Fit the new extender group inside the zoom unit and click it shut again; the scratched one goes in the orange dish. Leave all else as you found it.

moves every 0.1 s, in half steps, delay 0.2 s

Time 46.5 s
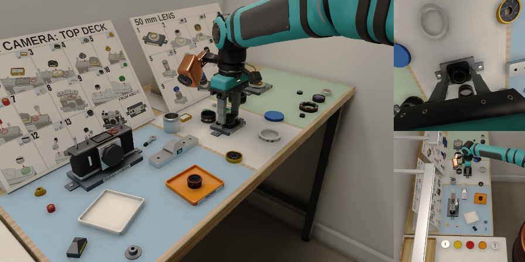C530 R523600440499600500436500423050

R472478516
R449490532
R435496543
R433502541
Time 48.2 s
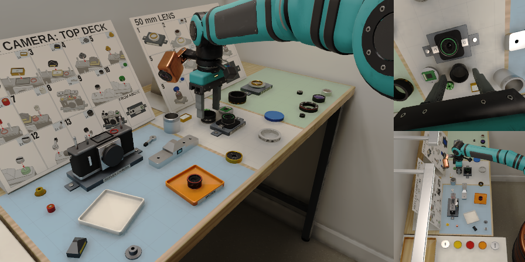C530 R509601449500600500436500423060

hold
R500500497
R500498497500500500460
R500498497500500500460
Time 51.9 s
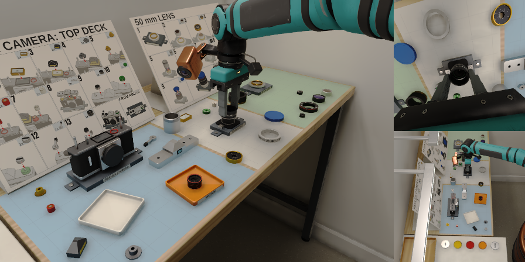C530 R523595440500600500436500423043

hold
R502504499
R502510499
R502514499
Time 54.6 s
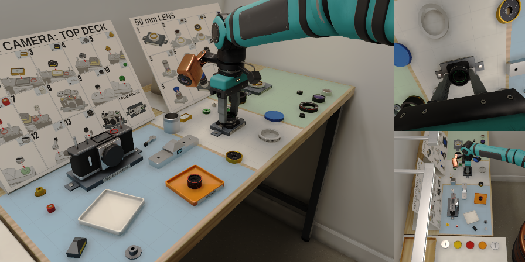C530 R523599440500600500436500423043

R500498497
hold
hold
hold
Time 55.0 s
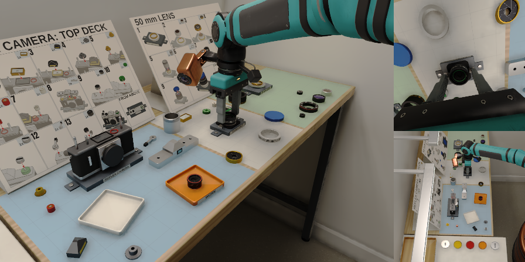C530 R523599440500600500436500423056

R500482497
R500470500500500500507
R500468513
R500480530
R499494554
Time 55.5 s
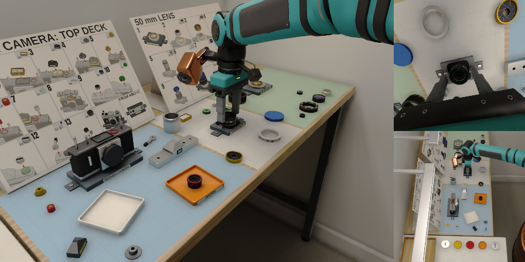C530 R523596440500600500436500423063

R497498575
R498498585
R497498588
R497504575
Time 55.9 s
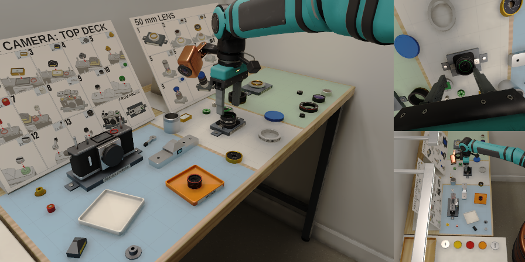C530 R523595449500600500436500423063

R498512560
R500516536
R501516517
hold
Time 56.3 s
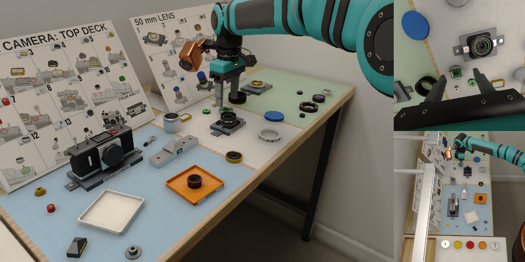C530 R523596461500600499436500423063

hold
R499500498
hold
hold
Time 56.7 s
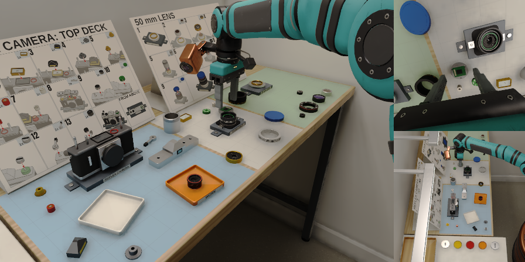C530 R523598463500600500436500423063

hold
R500504497
R500512497
R500524497
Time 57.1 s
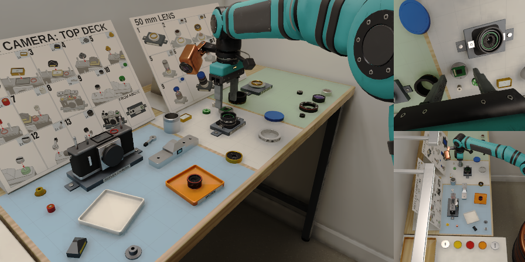C530 R523599463500600500436500423063

R500530497
R500526497
R500516497
R500506497
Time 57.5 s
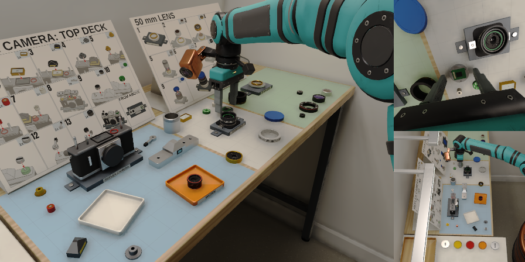C530 R523603463500600500436500423063

R500502497
hold
R500498497500500500460
R500496497501500502460
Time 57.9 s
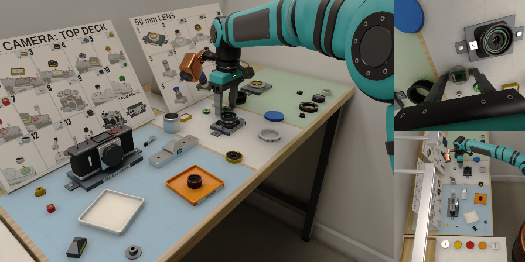C530 R523605463500600500436500423063

R500496497501500502460
R502496499500500500490
R500496500500500500490
R500496500500500500490
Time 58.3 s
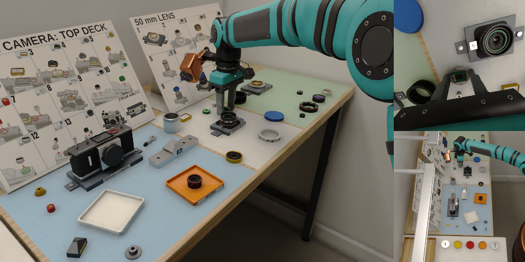C530 R523605463500600500436500423044

hold
hold
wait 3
R500476497
R501454494
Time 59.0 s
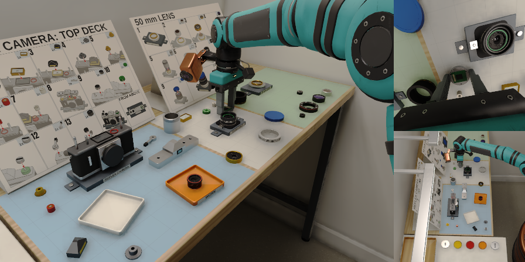C530 R523605463500600500436500423044

R501436482
R500434464
R502442440
R503452422
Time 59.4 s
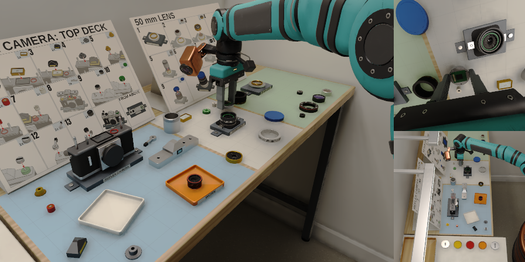C530 R523597461500600500436500423044

R505466408
R504482406
R502496418
R501506436
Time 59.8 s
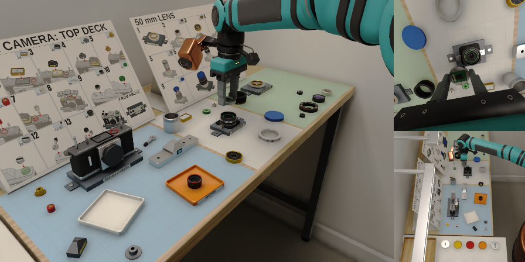C530 R523591448500600500436500423044

R502512460
R501514479
R501512492
hold
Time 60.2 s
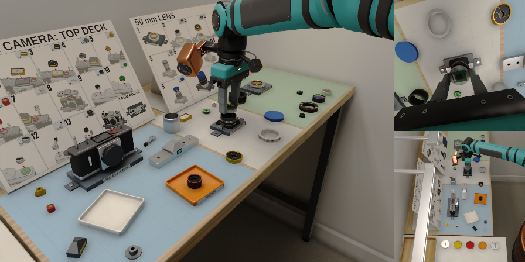C530 R523593440500600500436500423044

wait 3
R500498497
R500500497
R500504497
R500506497
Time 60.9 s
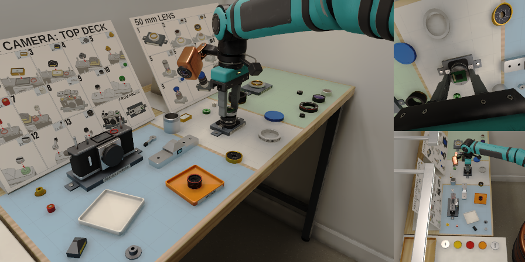C530 R523594440500600500436500423044

R500508497
R500510497
R500512497
R500516497
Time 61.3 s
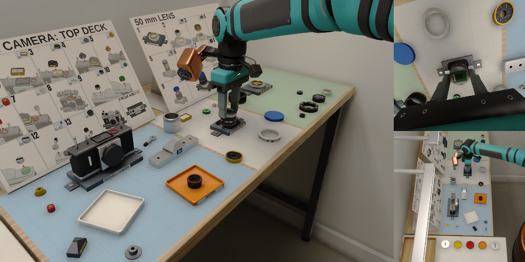C530 R523596440500600500436500423044

R500518497
R500516497
R500510497
R500506497
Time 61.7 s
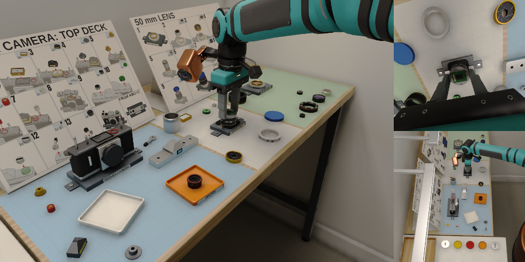C530 R523596440500600501436500423044

R500502497
R500500497
hold
hold
R502496496
R502492496
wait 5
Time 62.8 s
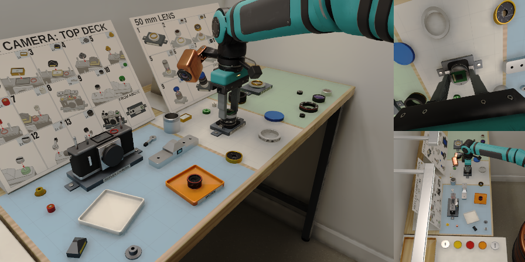C530 R523596440500600500436500423044

R500492497500500500518
hold
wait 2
R500492497
R500478497
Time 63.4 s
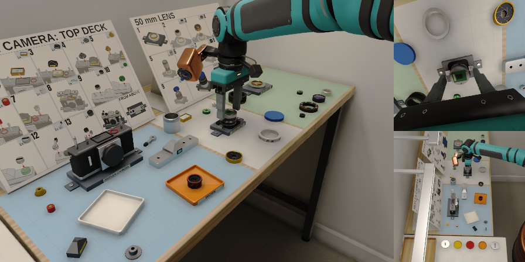C530 R523595440500600500436500423062

R505462494500500500540
R511452489500500500540
R519442483500500500535
R527430476
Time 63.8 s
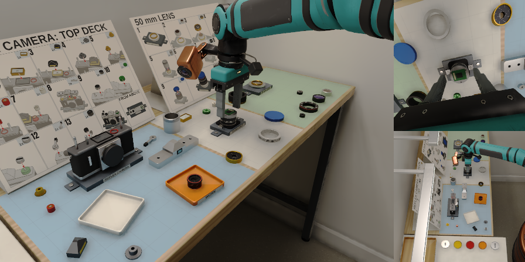C530 R523592440500600500436500423085

R532424473
R532426473
R527440476
R519452483
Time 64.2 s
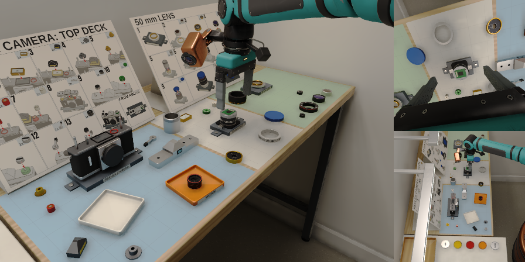C530 R527582436500600500436500423109

R513468487
hold
hold
hold
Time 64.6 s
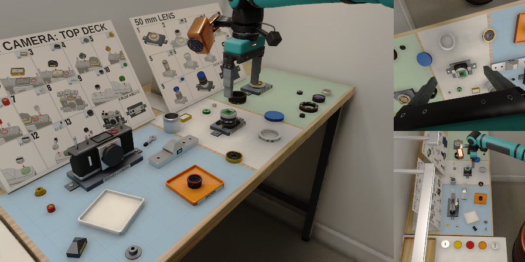C530 R530575433500600500436500423109

hold
hold
hold
hold
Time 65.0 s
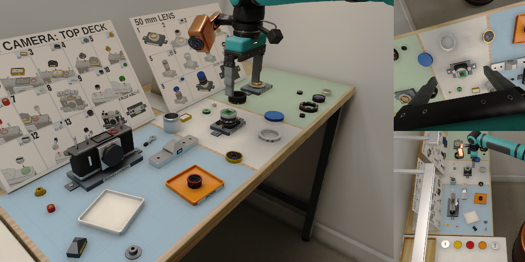C530 R530574433500600500436500423109

hold
hold
hold
hold
